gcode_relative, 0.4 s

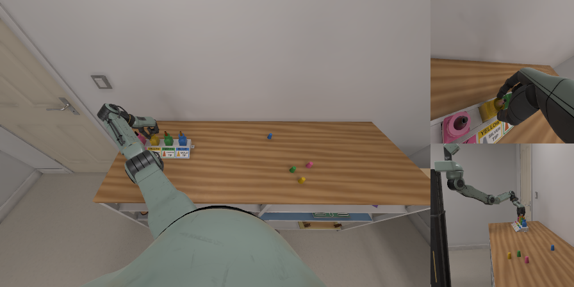R 672 437 124, 0 0 -100, 69 -73 0, 13, tips 9 34 149, 30 78 150, 9 54 84, -14 51 75. Base. Head 5 50. Camera 107 6 758, 64 5 -77, 8 -100 0

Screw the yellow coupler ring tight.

G91 G1 X0.0 Y0.0 Z0.0 A0.0 B0.0 C0.0 S1.6
M100 (thumb) 3.5 -6.8 0.9
M100 (index) -4.9 7.3 1.3
